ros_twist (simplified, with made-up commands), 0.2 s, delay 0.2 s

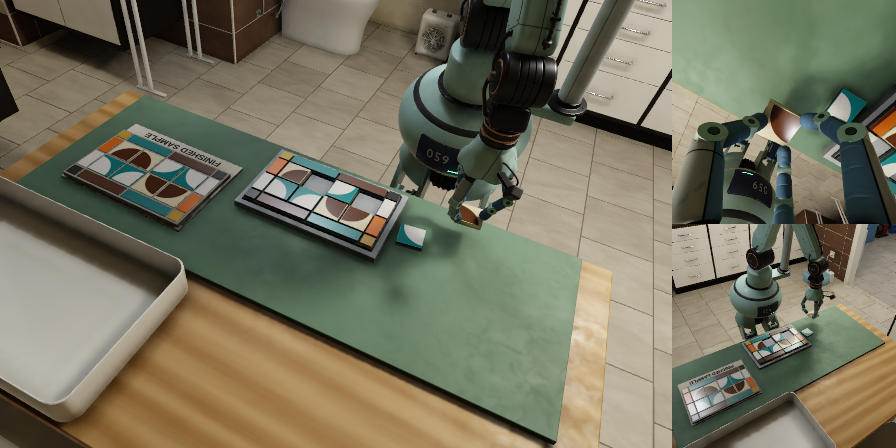R 346 93 928, 2 -1 -100, 9 -100 1, 43, tips 0 -30 147, 25 15 147, -26 15 147. Base. Camera 1034 91 1516, -65 -23 -72, -42 90 9

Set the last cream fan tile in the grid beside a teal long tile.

twist: {linear: {x: 0.031, y: -0.264, z: 0.000}, angular: {x: -0.04, y: -0.07, z: -0.07}}
gripper: {position: 0.029}
thumb: {thumb_x: 0.000, thumb_y: 0.000, thumb_z: 0.000}
index: {index_x: 0.000, index_y: 0.000, index_z: 0.000}
middle: {middle_x: 0.000, middle_y: 0.000, middle_z: 0.000}
cmd_vel: {linear: {x: 0.000, y: 0.000}, angular: {z: 0.00}}
